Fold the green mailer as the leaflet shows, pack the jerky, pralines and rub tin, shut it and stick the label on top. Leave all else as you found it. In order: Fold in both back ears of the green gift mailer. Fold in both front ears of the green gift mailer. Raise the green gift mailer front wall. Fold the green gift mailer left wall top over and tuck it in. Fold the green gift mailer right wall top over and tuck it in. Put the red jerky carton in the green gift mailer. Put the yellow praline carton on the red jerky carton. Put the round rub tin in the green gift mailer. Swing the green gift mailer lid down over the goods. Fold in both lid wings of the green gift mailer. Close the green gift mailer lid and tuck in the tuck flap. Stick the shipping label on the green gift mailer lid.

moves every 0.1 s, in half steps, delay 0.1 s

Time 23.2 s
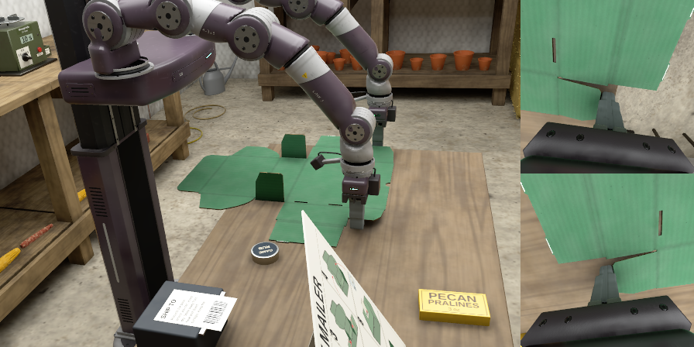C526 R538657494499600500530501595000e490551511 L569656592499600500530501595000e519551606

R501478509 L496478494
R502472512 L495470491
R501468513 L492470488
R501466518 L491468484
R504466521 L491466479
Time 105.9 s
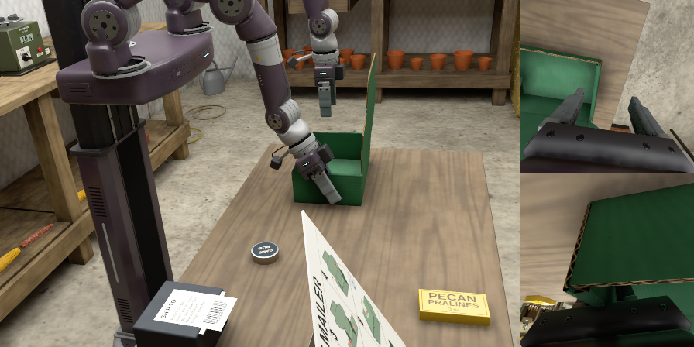C526 R530653520548585479525510596026e482537533 L535623590503600500527499596080e507503600

Re532530506 Le500502500
Re532532506 Le500502500
Re529534507
Re527536507 Le502498501
R497530501e525536508 Le499500502
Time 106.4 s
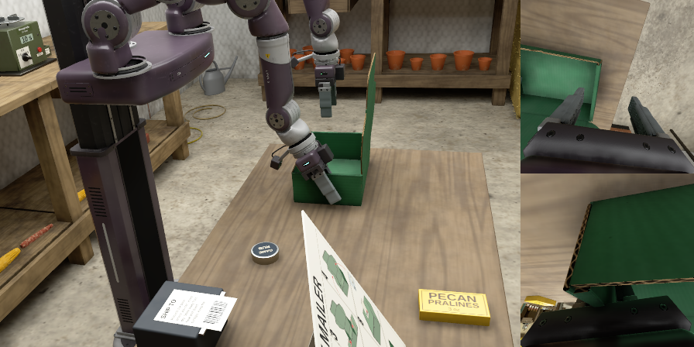C526 R530653520548585479525510596026e490535532 L535623589503600500527499596080e507503600

Re521536506
Re517538507
Re517538507
R496528500e519540507 Le499500502
R496526500494502489513e518536509 L499500502
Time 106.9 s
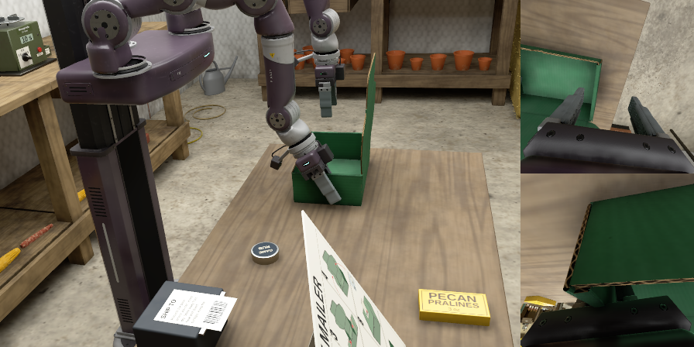C526 R530653520548585479525510596026e493535532 L535623589503600500527499596080e507503600

R496502505e509512514 L486486524499502502500e496500500
R495468513496502490500 L467468556
R494444515513502505500 L454456576499502502500
R487432512535500527500 L451456579
R485448500532500532500 L464468559502502501500
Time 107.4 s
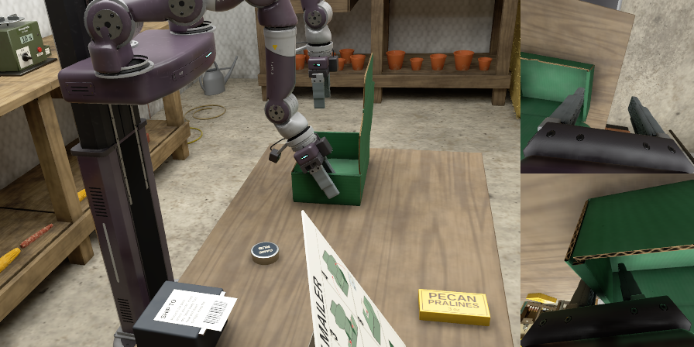C526 R530648522546587481525507596039e494528533 L530618599502600500528500596080e504496607

R486470492514500523500 L478482532
R492484493504502517500 L487492516
R495486496501502513500 L491492516
R496484505504500512500 L489492517499500502500
R501482513508498512500 L486490518
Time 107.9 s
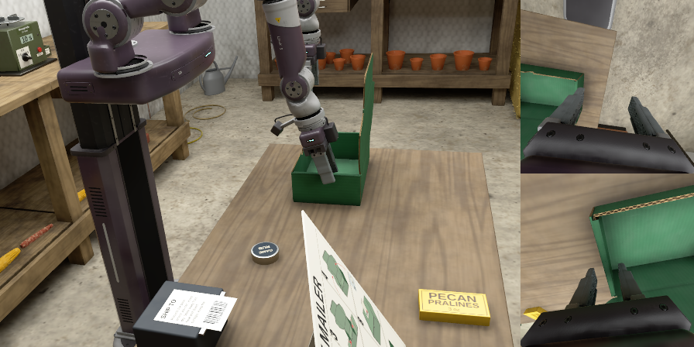C526 R528639521527596495526498597039e491516527 L524613608502600500529499596080e500490613

R497484507506500513500e493494501 L487490516
R489488496499502514500e491498501 L490492515e503490508
R487488490497502514500e497496501 L490492515e503490508
R491482496499500514500e498492499 L487490521502502501500
R486464503503500520500e493480501 L474476543
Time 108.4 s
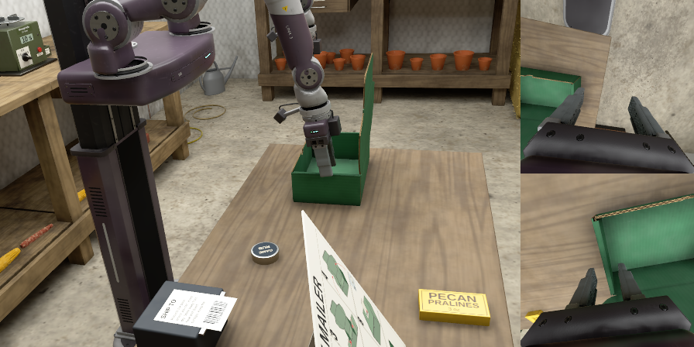C526 R527636522515599497526499596039e490514527 L521611612501600500529500596080e499487617

R475450498504504523540e488472497 L462466558499502502500
R450462469502518516500e482470475 L472476543
R428484439502532505500e478474452 L489492517
R417496422502540501500e473476439
R416496419500542500500e470478436
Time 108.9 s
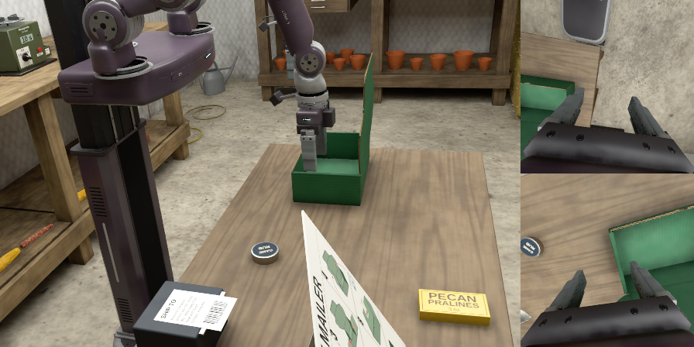C526 R517627516501600498537501593079e486507523 L516606622500600499530501595080e494482623

R414496420499542502500e468482435
R415494423500542500500e441492444 Le503500499
R415494423500542500500e436496444 Le503502499
R415496423499542502500e435498446 Le503502499
R415496421499540502500e457492431
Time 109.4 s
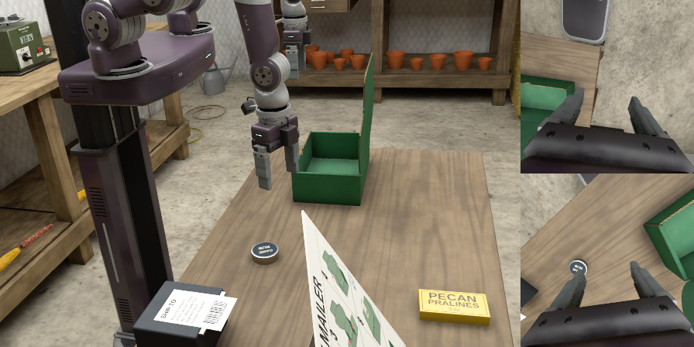C526 R496626495501600499569500572079e476501505 L516606622500600500530500595080e494482623

R415496421497540501500e453492429 Le501502498
R416494419498542499500e444492435
R415494421500542500500e436496440
R415492421499540502500e434496443
R418492420497540501500e435500448
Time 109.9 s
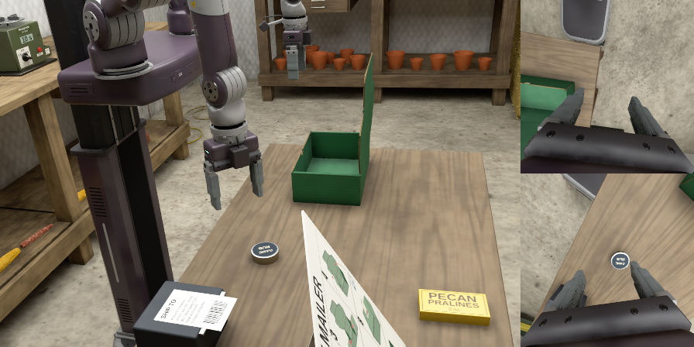C526 R475625474500600499591500542079e462499488 L516606622500600500530500595080e494482623

R418494420497542501500e431500453
R424494426499538502500e437504459
R451494455499524502500e462504476
R481496484e488500493
Re500502500
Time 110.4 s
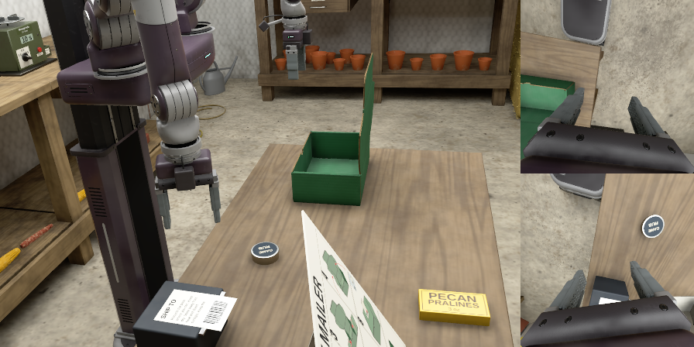C526 R457624456499600499599501512079e446499476 L516605621500600500530500595080e494482623

Re502500501
Re500500500
Re500500500
Re500500500 L495498502
Re500500500 L493496506
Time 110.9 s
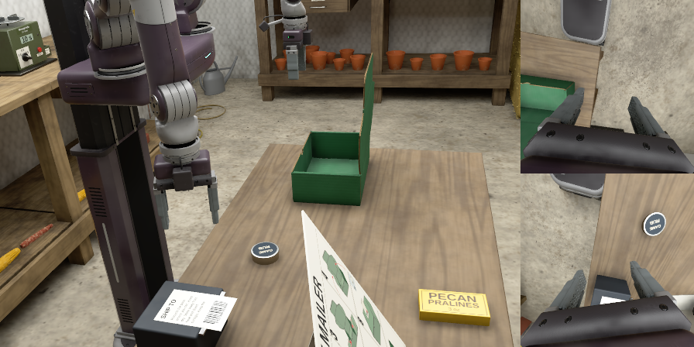C526 R456624456499600498599502511079e446500476 L516606622500600500530500595080e494482623

Re500500500 L493496506
Re500500500
Re500500500
Re500500500
Re500500500
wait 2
B500497501
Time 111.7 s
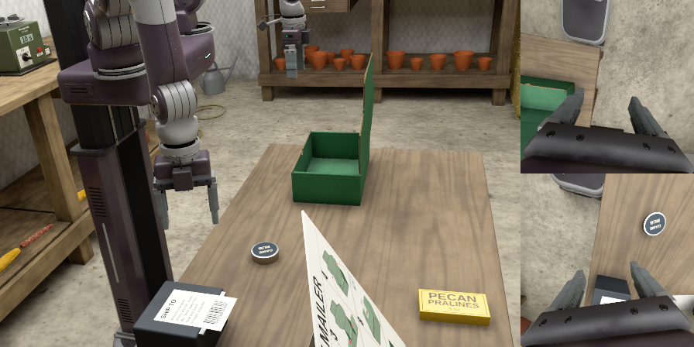C526 R456624456499600498599502512079e446500477 L515605622500600500530500595080e493482624

B499486504
B498470509
R496502494501500498500 L496496494 B498456514
B498448516
B497446516
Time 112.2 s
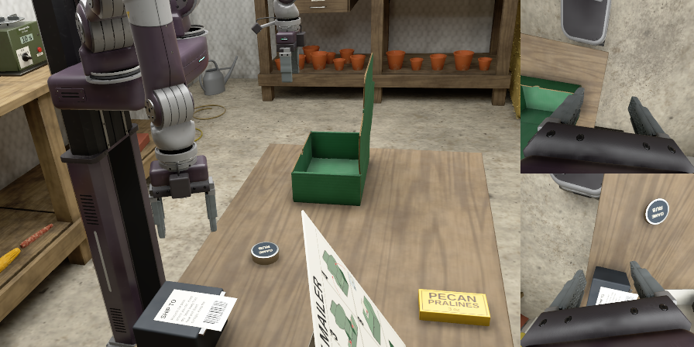C526 R456624445499600498599501515079e445500467 L510605613500600499527501596080e489482615

B497453514
B498465511
B499481507
hold
hold
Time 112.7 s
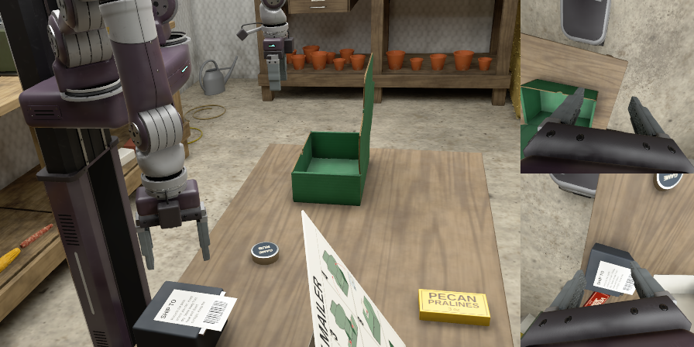C526 R455624428499600499598501518079e444499449 L502605598500600500523500597080e481482599

hold
hold
hold
hold
hold
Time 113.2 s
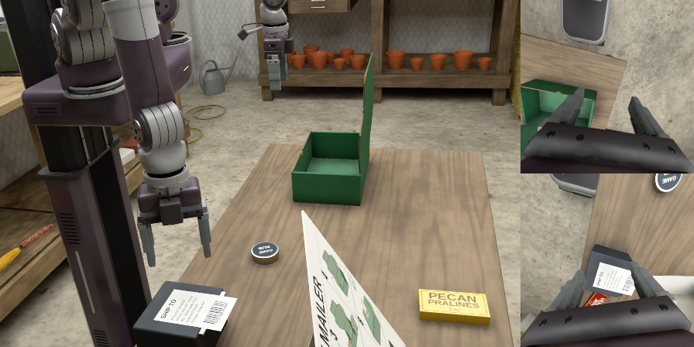C526 R455624429499600498598501518079e443500449 L502605599500600500524500597080e480482599

hold
hold
hold
R488500461500516500500
R478502420500534500500
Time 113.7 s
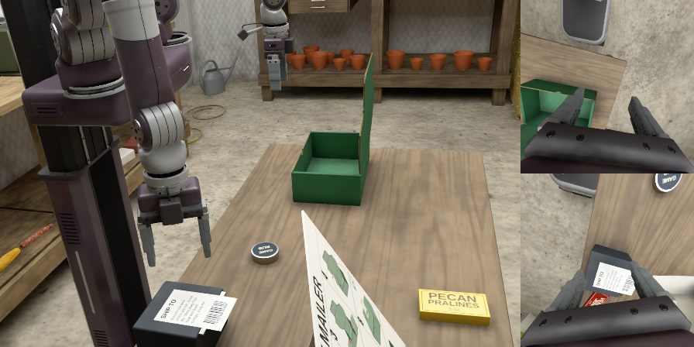C526 R455624429499600498598501518079e443500449 L502605599500600500524500597080e480482599

R474504399501542498500
R472504398500542500500
R471504400500542500500
R473502401500544500500
R472506403498544499500
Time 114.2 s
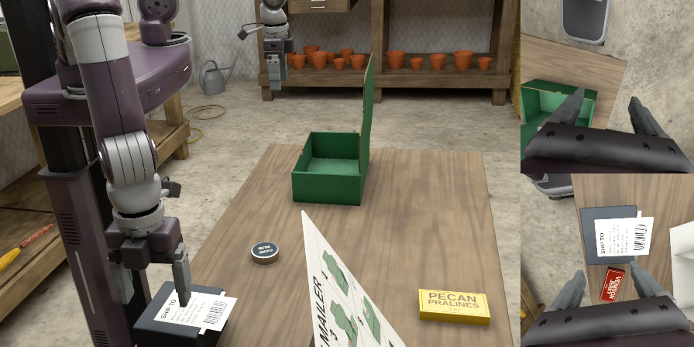C526 R449626402499600500598501481079e436508440 L502605599500600500524500597080e480482599

R472512403498542499500
R470524408498538499500
R471538417498534499500
R477552444497522501500
R486558471
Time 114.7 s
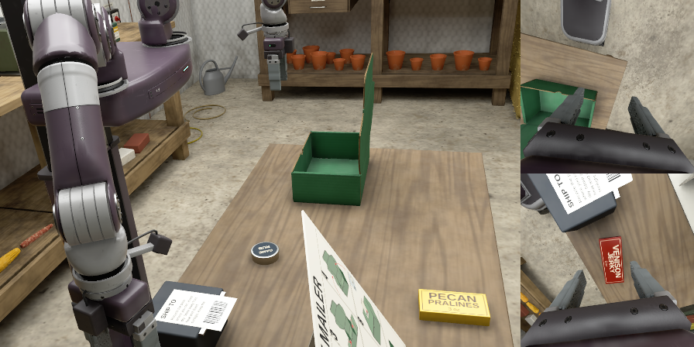C526 R443632379500600501586500449079e429527431 L502605599500600500524500597080e480482599

R493550491
R499536497
R500520500
hold
hold
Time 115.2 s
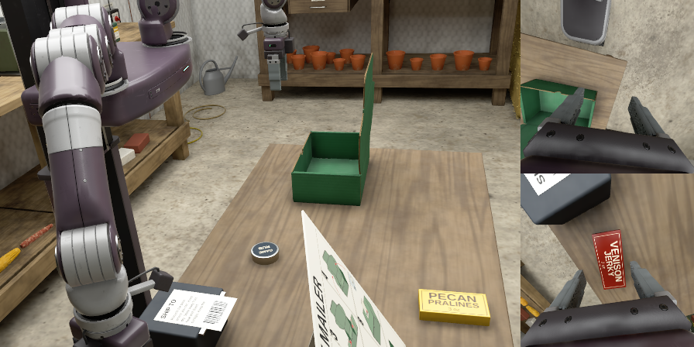C526 R442643376500600500585501448079e428540429 L502605599500600500524500597080e480482599

hold
hold
hold
R499496504
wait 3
R503524497501504498500
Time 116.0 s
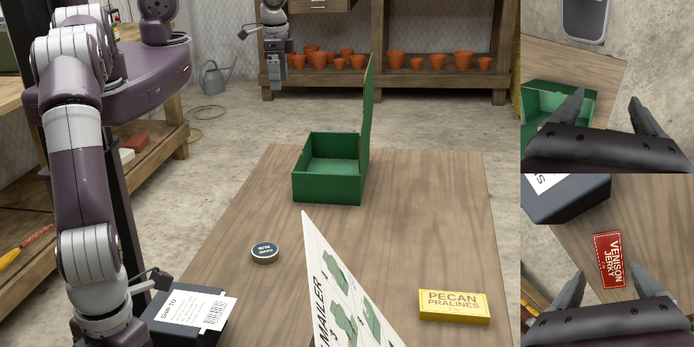C526 R442643376500600500585500448079e428540429 L502605599500600500524500597080e480482599

R506550490501506498500
R505560493
R501548496498502499500
R499532502
R499518502498500499486
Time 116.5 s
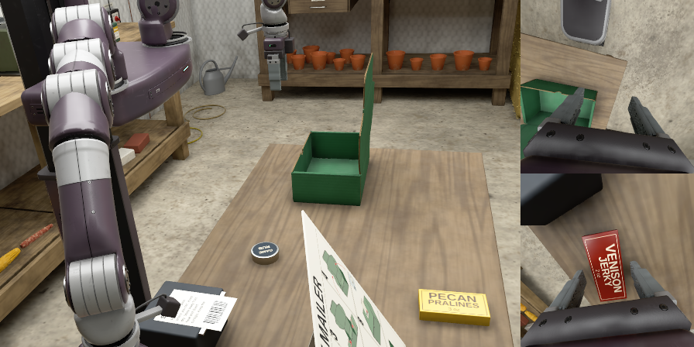C526 R443653375500600501584500445079e428554429 L502605599500600500524500597080e480482599

R499510502
hold
hold
hold
R499496502500500500489
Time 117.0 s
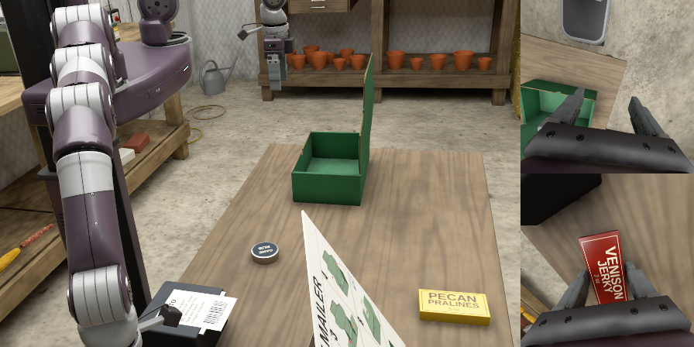C526 R443656375500600500584500445065e428558430 L502605599500600500524500597080e480482599

hold
hold
hold
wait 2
R499452504
R499406504
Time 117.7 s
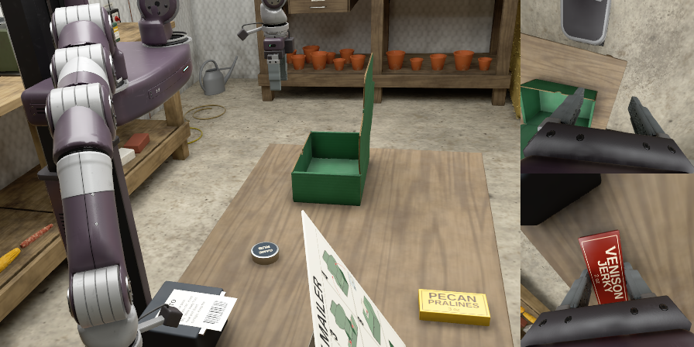C526 R443656375500600501584500445057e428559430 L502605599500600500524500597080e480482599

R500378506
R504384517
R517396539
R530418564
R541450585502498501500
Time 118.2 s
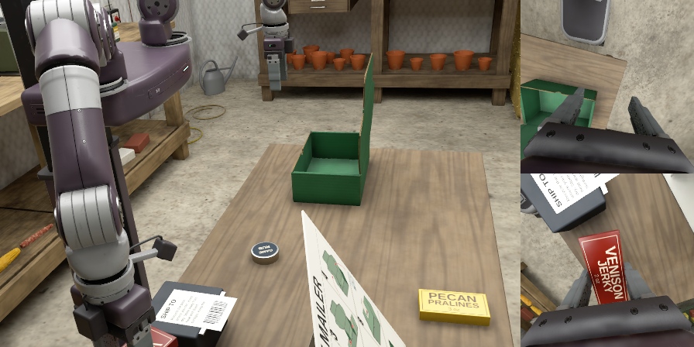C526 R445629380500600499584499445057e429529430 L502605599500600500524500597080e480482599

R549478597502494501500
R552492603503492499500
R551496604503494499500
R553498605500494500500
R553500605500494500500
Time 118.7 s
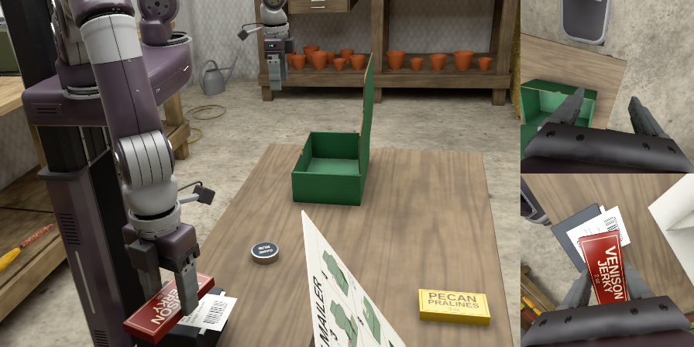C526 R458625404500600500586500449057e439510440 L502605599500600500524500597080e480482599

R553500605503492499500
R553498605503494499500
R552498603501494498500
R551500604501494498500
R551500604503494499500
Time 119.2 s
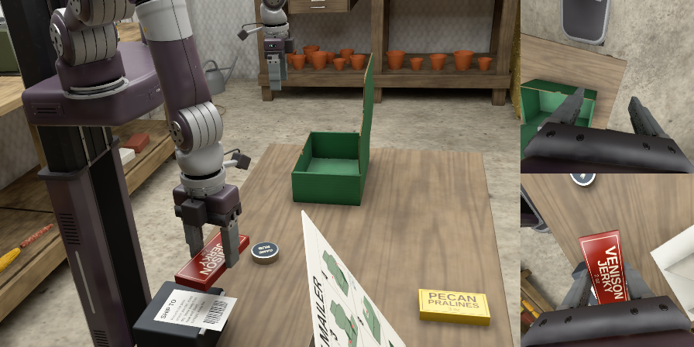C526 R471625431500600499589499454057e451503451 L502605599500600500524500597080e480482599

R553498603502492501500
R553498603500492500500
R553500605501494498500
R551500604503494499500
R552500603503494499500
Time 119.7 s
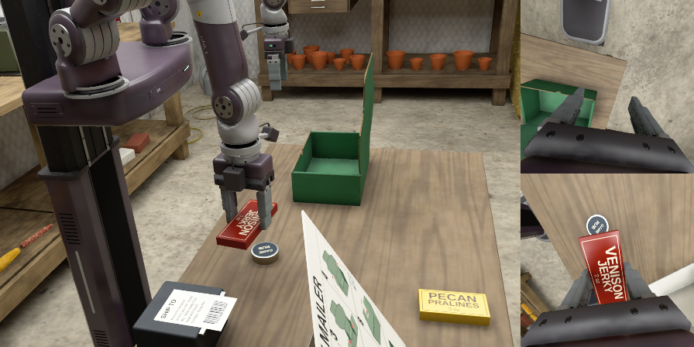C526 R484626457500600499591500459057e465501468 L502605599500600500524500597080e480482599

R552500601500494500500
R552500601500494500500
R552498603503492499500
R551498604503492499500
R552500601501494498500
